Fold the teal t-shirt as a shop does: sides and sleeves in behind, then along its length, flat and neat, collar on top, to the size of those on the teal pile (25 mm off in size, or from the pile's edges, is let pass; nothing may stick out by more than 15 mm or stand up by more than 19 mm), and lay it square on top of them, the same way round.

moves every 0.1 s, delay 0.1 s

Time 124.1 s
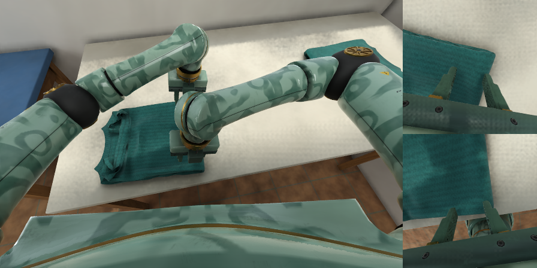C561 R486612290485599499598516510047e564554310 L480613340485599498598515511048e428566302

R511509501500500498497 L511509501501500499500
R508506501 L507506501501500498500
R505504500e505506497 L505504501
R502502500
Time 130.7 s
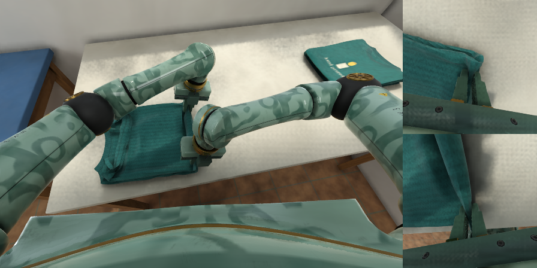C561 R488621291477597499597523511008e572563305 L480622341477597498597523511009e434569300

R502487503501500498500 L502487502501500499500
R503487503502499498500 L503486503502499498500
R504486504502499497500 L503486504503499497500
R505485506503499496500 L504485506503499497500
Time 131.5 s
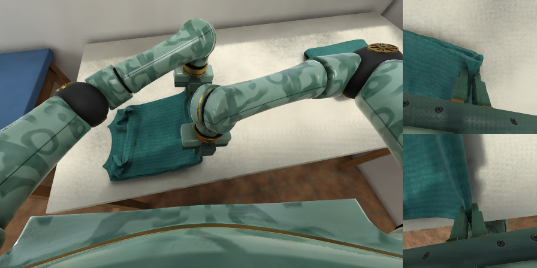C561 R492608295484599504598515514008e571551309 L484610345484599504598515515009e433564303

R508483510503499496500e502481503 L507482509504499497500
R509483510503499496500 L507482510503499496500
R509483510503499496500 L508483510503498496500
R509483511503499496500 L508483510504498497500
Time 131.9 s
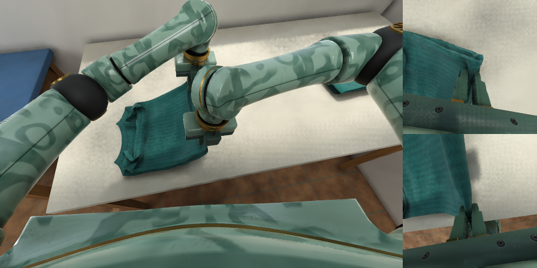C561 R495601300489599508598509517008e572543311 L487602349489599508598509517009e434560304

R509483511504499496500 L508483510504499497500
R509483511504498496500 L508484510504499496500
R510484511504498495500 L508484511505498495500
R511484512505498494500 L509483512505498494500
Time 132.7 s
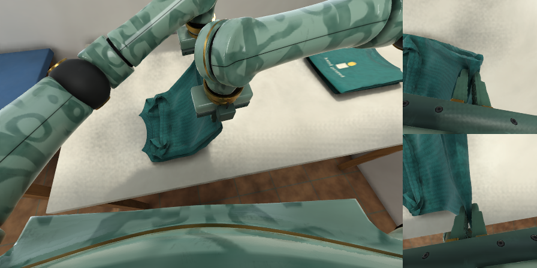C561 R504586310502598520597493522008e575526310 L494588359502598520597493523009e439554306

R512484514505498494500e504489498 L510483513505498494500
R512483514505498494500e504488497 L510483514505498495500
R513484515505498495500 L511484514505498495500
R513484514505499495500 L511483513506498495500
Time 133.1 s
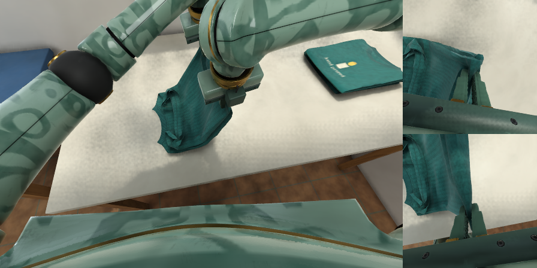C561 R510579316510596527595483525008e576520309 L499580365510596527596483525009e441550306

R512485513505498494500 L510484513506498495500
R511484513505498494500 L509484514505498494500
R511484513505498494500 L509485513505498494500
R511484512505498495500 L509485512506498495500
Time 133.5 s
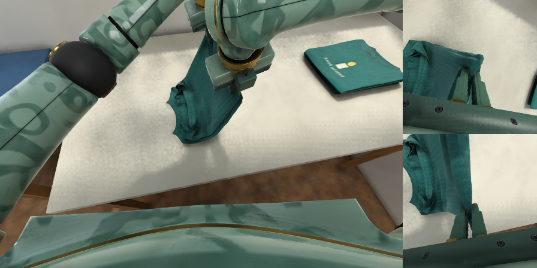C561 R516573323516592535593474526008e578515307 L504574372516592534593474526009e444547307

R511485512505498495500 L509485511506499495500
R510486511504499495500 L509485510504499495500
R509486511503499495500 L508486511504498496500
R509486510503499496500 L508486511504498496500
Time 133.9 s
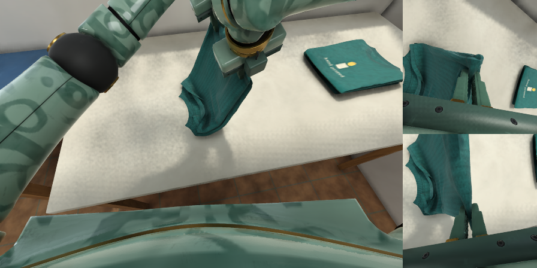C561 R520566329522588541590465526008e580510305 L508568377523588541590465526009e447544307

R510487510504498496500e505497497 L508487510504499496500
R510487511504498496500e507498497 L508487510504499496500
R510487511504499496500e505497497 L508487511504498496500
R509487510504499496500 L508486510504498496500
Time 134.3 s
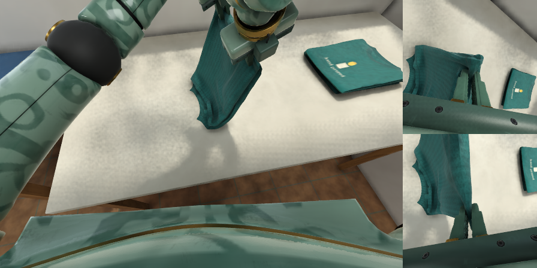C561 R525560333526585546587459526008e582508303 L511562381527585546587459526008e450539307

R509488509503499497500 L508487509504499497500
R508487509503499496500 L507487509504499497500
R508487509504499496500 L506487509504498496500
R506488507504498496500 L505488507504498496500
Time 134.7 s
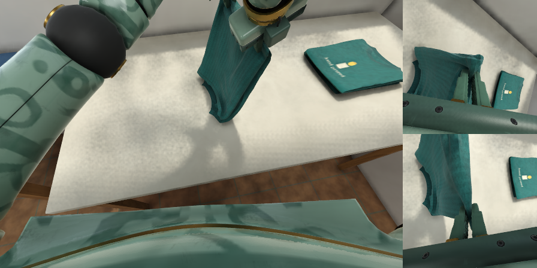C561 R529555338530581550584453525008e584506302 L515556386530581551585453525008e454534306

R506488506504498496500 L505488506504499496500
R505488505503499496500 L504488505503499496500
R504488504503499497500 L503488504503499497500
R502487502503499498500 L502487503503499498500
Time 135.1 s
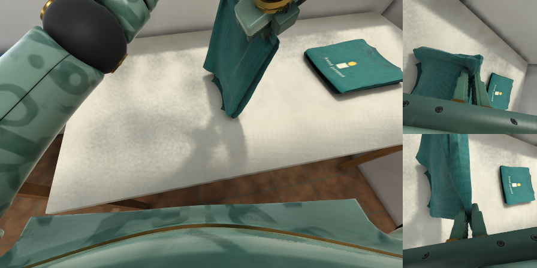C561 R532550341534577555581447525008e584504301 L517551389534576555581447525008e455532305

R502487501 L502487502
R501486501 L502486501
R501486500500500499500 L501486500500500499500
R501486500 L501486500
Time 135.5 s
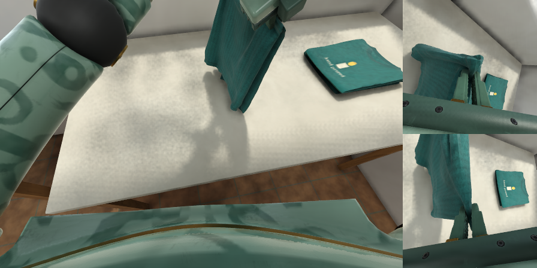C561 R533544342534575557580445524008e585501299 L518546390535575557580445524008e457528305

R501486501501500499500 L500486501501499499500
R501486501 L501487501
R501487500e502497498 L501487501
R501489500501499499500 L501489500501500500500
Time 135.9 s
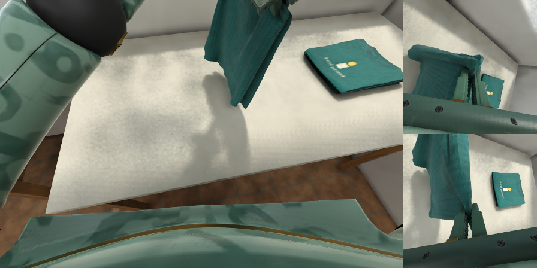C561 R533539343535574557579444524008e585498298 L519540391535574557579443524008e460523303

R501491500 L501491500
R500493500 L500494500
R500495499 L500495500501499499500
L500497500
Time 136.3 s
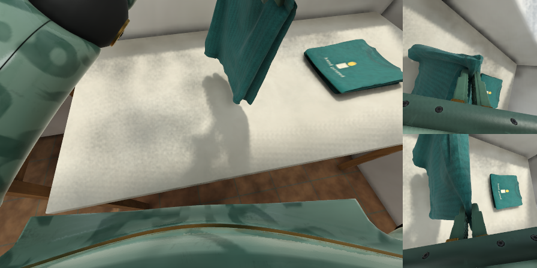C561 R533535343535573558579443524008e585497297 L519537391535574558579443524008e462519302

hold
hold
hold
hold
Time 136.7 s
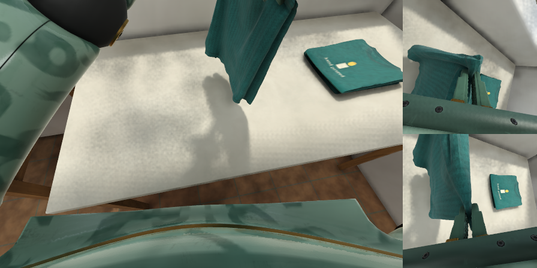C561 R533535343535573558579443524008e585497297 L519536391535573559578443524008e461519302

hold
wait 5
R498499499 L498499499500500500500
R496499499 L495499499499500500500
R492499498498500500500 L490499499498500501500
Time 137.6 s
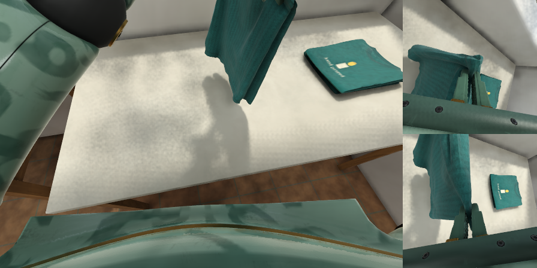C561 R533535343535573558579443524008e584497297 L518536391535573558578443524008e461520302

R489499498497499501500 L486499498498499501500
R486499498497499501500 L482499497497499501500
R482499498496499501500 L479500497496499502500
R480499497496499502500 L475500496495499502500
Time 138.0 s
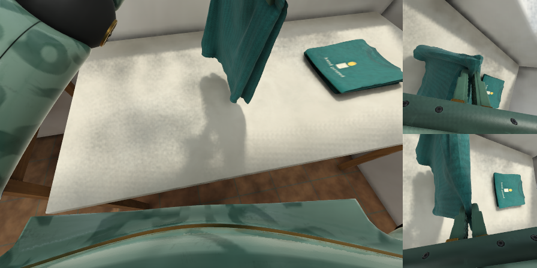C561 R527535343534577554579446528008e579495299 L511536390533577555579446528008e455521305

R478499497495499502500 L473500496495499502500
R477500497495499502500e481500506 L472500495494499502500
R475500497495499503500e481501506 L470500495494499503500
R474499497494499503500e480502506 L468500495494498503500
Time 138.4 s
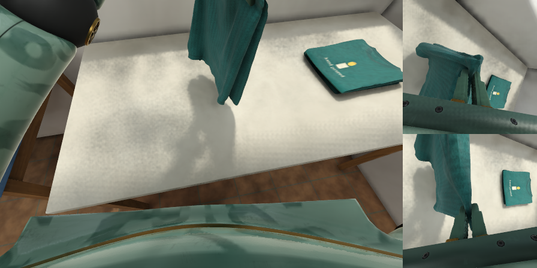C561 R518535342531582549580450533008e573495300 L500536389530581549581450532008e450522306

R474499497494499503500e479501505 L468500495493498503500
R474500497494498503500 L467500495493499503500
R474500497494498502500 L467499494493499502500
R474500497494499502500 L468500494493498502500
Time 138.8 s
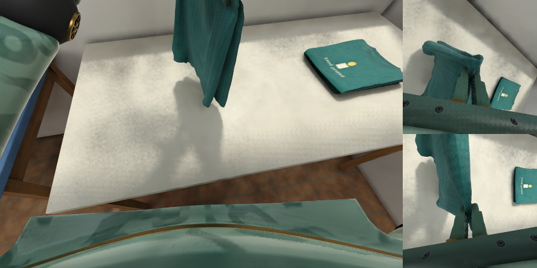C561 R506535341526587541582458539008e564495303 L486536387526587542582457538008e443522307

R474499498494499503500 L469500495494498503500
R476499498494498503500 L472500495495499503500
R478500498495498503500 L474500495494499503500
R480500497496499502500 L475499495495499502500
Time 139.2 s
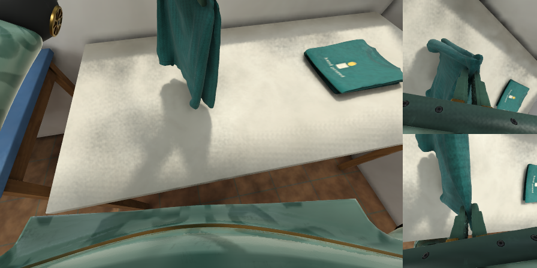C561 R495535341522592533583464544008e553495304 L473537385522591534582464544008e437521308

R483499498496499502500 L478498496496499502500
R485499498497499502500 L482500496496499502500
R488500498497499501500e490506501 L486499497497499501500
R492500499498500501500 L490499498498499501500
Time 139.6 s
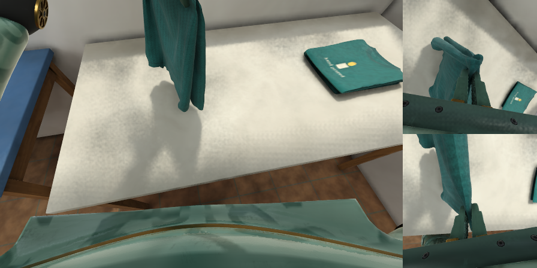C561 R488535340519594528583469547008e546496304 L463537384519594528583469547008e435519308

R495499499499500501500 L494499498
L498499498499500501500
R500499499
hold
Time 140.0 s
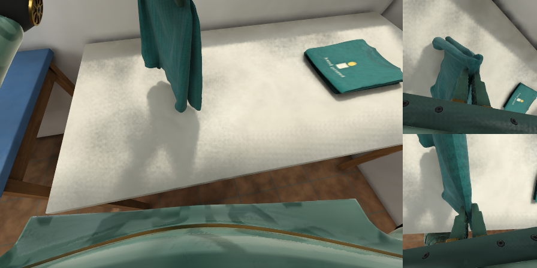C561 R486535340518595526583471547008e544497304 L461537384518595526583471548008e434518307

hold
hold
hold
hold
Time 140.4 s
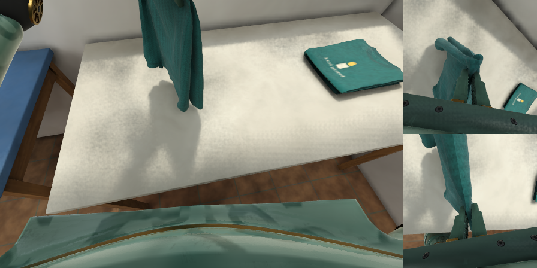C561 R486535340518595526583471547008e544497304 L461537384518595526583471548008e434518307

hold
hold
hold
hold
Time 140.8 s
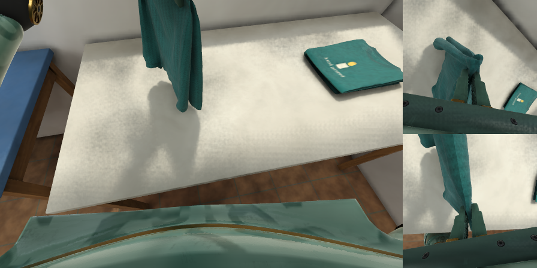C561 R486535340518595526583471547008e544497304 L461537384518595526583471548008e434518307

hold
hold
hold
hold
hold
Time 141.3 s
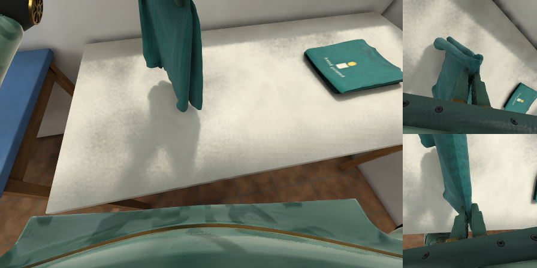C561 R486535340518595526583471547008e544497304 L461537384518595526583471548008e434518307

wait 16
L500499499500501500500
R500499499500498500500 L500499499501503501500
R500499499499497499500 L500499500501505501500
R500499499499496499500 L499499500501508502500
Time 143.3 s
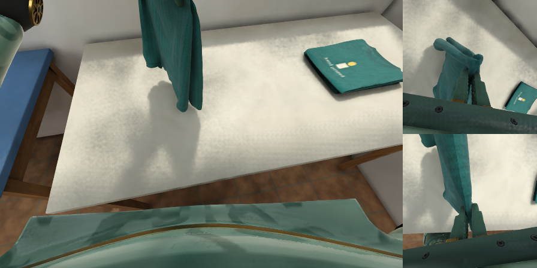C561 R486535340518595526582471549008e544497304 L461537384518595527585471545008e434518307

R500499498499494499500 L500499500502511504500
R501500498499493498500 L500500500503513504500
R501500498499493498500 L500499500503514504500
R500499498499493498500 L499499500503514504500
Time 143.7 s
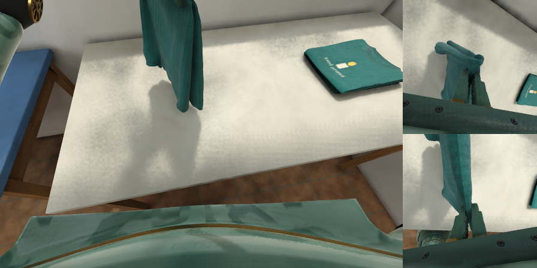C561 R486535340518595526577470556008e544498305 L461537384518595526592474528008e435517307

R501499499499493498500 L499499499503513504500
R501499499499495499500 L499499499502510503500
R500499499499497499500 L500499500501506502500
L500499500501503501500
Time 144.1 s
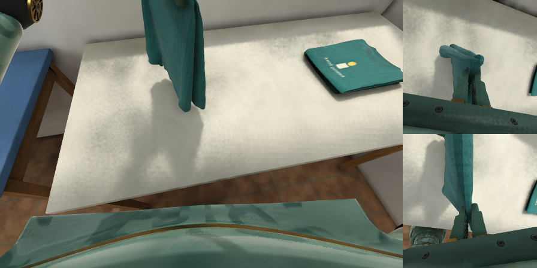C561 R486535340518595527571469563008e544499305 L461537384518595526597478511008e435517307

hold
hold
hold
hold
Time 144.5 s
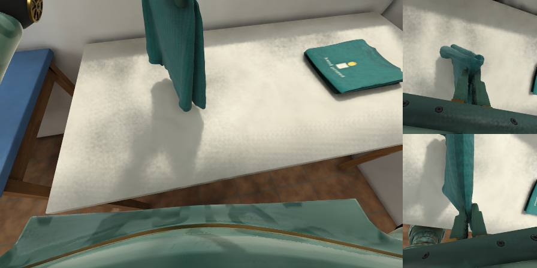C561 R486535340518595526570469564008e544499305 L461537384518595526597478510008e435517307

hold
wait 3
B500499500
B501496499
B503492498
